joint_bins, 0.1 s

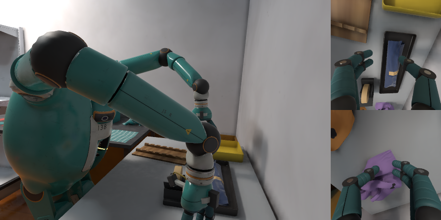R joints 97 67 -110 82 108 -60 -33, 514 -359 57, -1 0 -100, 50 86 0, 28, tips 0 -23 145, 12 22 147, -12 22 147. L joints 116 49 -116 89 -68 57 53, 533 155 139, 10 0 -100, 100 0 10, 58, tips 0 38 146, 12 -37 147, -12 -37 147. Torso joints 477. Base. Camera 502 -788 420, -15 98 -17, 99 16 5

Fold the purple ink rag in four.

127 127 128 128 128 129 143 56 128 128 128 128 128 128 128 128 128 128 128 128 128 128 128 128 118 128 128 128 128 128 128 128 128 128 128 128 128 128
